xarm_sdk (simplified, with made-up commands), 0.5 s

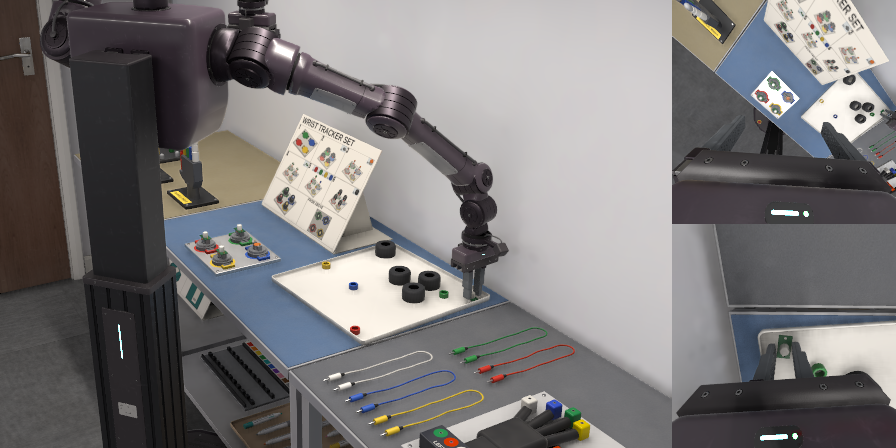R 317 -660 20, 0 1 -100, -83 56 0, 22. L 439 -50 502, 0 0 -100, 0 -100 0, 110. Base. Camera -1547 -992 971, 87 32 -38, 34 -94 0
right.set_servo_cartesian([317.3, -659.7, 20.4, 179.8, 0.3, -124.2])
right.set_gripper_position(172)
left.set_servo_cartesian([439.2, -49.6, 501.7, -179.9, 0.1, 0.0])
left.set_gripper_position(850)
base.move(0.0, 0.0, 0.0)

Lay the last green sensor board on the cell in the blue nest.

right.set_gripper_position(2)
left.set_servo_cartesian([439.5, -49.6, 501.4, -179.8, 0.1, 0.0])
base.move(-0.1, -0.1, 0.0)
